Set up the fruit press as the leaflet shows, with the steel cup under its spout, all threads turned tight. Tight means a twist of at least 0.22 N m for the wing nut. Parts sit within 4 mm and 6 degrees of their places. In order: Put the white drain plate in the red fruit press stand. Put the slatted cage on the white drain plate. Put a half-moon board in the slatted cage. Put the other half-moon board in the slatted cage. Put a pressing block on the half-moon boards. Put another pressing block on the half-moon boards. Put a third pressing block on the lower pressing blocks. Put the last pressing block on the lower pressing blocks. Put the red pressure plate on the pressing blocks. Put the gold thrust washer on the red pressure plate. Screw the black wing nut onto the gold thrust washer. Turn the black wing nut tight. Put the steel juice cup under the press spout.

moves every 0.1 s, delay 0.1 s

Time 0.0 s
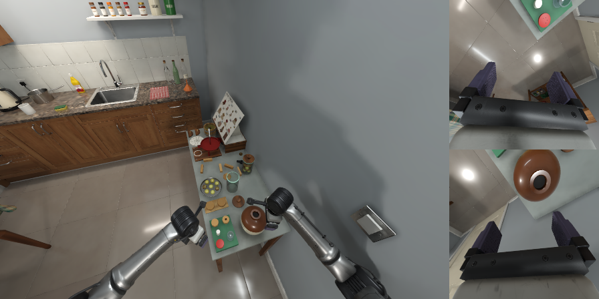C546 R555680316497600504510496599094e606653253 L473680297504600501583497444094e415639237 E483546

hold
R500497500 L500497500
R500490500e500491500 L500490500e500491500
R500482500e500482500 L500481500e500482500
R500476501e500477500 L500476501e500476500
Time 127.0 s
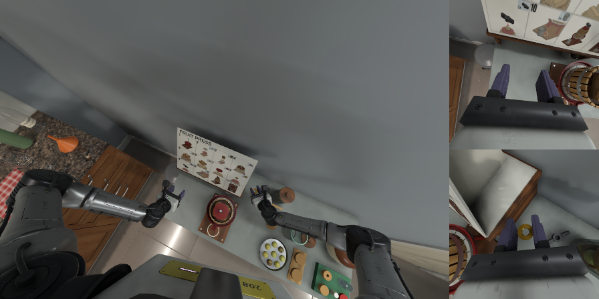C569 R537717275476564573595500532028e609635223 L439698273526577559592500460050e366613265 E511569

R464463474500499500500
R463463474
R463463474500499501500
R464463475
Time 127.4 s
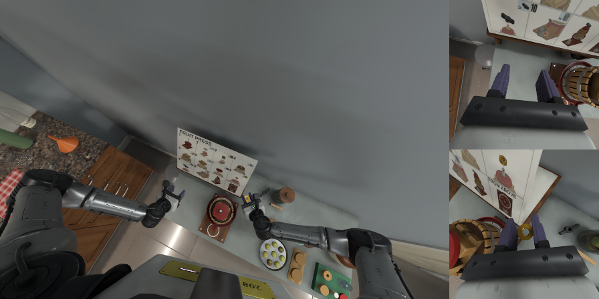C568 R519700262474564572594500534028e605635219 L436696271525577559592500460050e363611263 E511569

R464463475500499500500
R463464475e481514502
R461467477
R460472481500499500500
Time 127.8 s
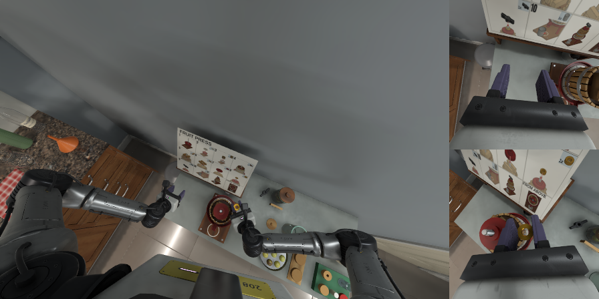C568 R504685252474565572594500534028e597641220 L436696271525577559592500460050e363611263 E511569

R462483490
R467495498501499501500
R477502502
R487504501
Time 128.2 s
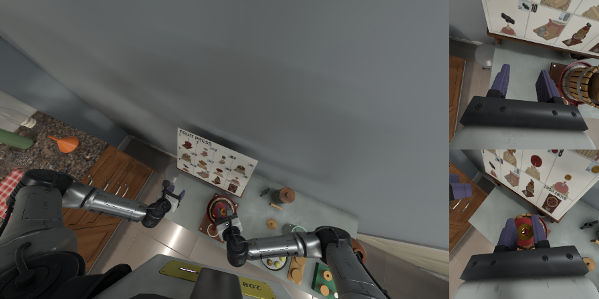C568 R491681249473564572593500536028e585647221 L436696271525577559592500461050e363611263 E511569

R495504501
R498504501
hold
R500501500
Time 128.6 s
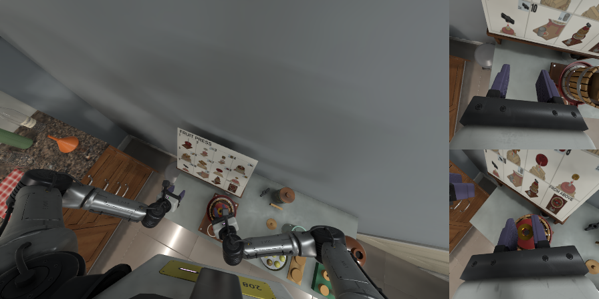C568 R489683249472564572593500536028e584648221 L436696271525577559592500460050e363611263 E511569

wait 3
R501503499
R501506499
R501508499
R500509500
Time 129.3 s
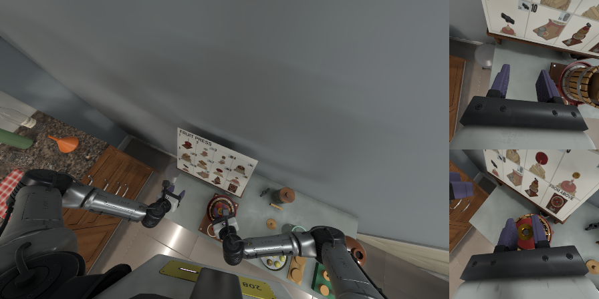C568 R490684249472564572593500536028e584648220 L436696271525577559592500460050e363611263 E511569

R500511500
R500513500
R500512500
R500509500
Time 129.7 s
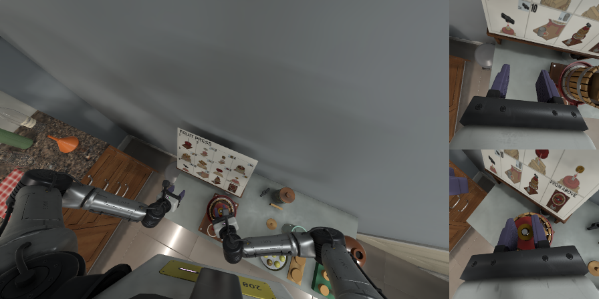C568 R490689249472564572593500536028e583648220 L436696271525577559592500460050e363611263 E511569

R500505500
hold
hold
R500501499500500500516
hold
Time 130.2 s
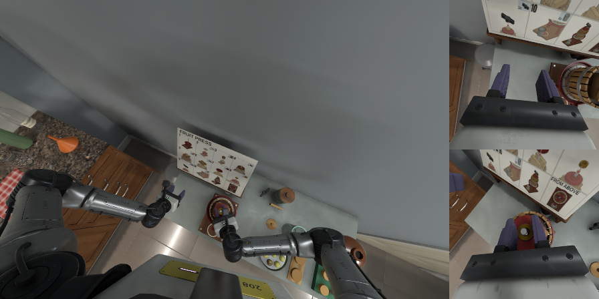C568 R490691249472564572593500536028e583648219 L436696271525577559592500460050e363611263 E511569

hold
R500501500
hold
hold
hold
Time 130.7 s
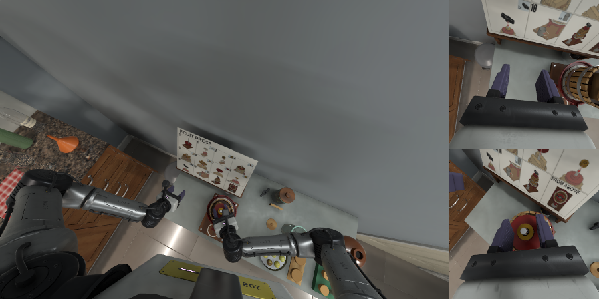C568 R490691249472564572593500536044e583648219 L436696271525577559592500460050e363611263 E511569

hold
R502495495
R505487487
R510483480499503499495
R514483479497509499500e504501486
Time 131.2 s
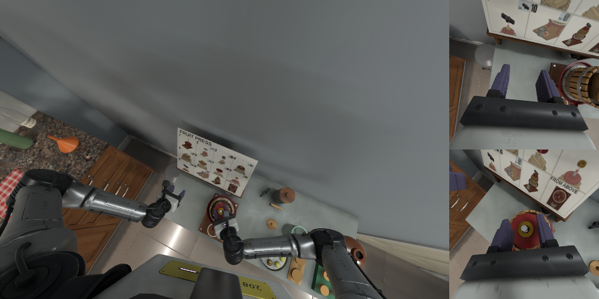C568 R491688246473564572594500535044e585648217 L436696271525577559592500460050e363611263 E511569

R515488485496514499500e499504484
R514496494496517499500
R513503500495519499500
R512505502495520499500
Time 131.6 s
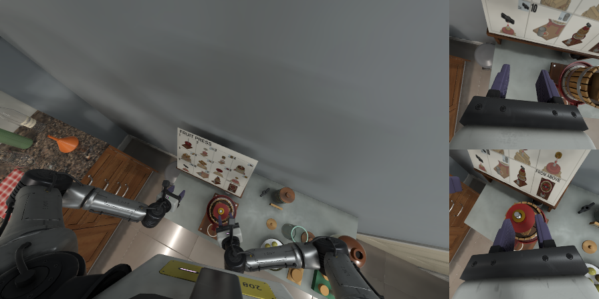C568 R497684241488568572599500516039e584650210 L436696271526577559592500460050e363611263 E511569

R512505502494520499500
R511504501494520500500
R511504501495520501500
R512504501495520501500
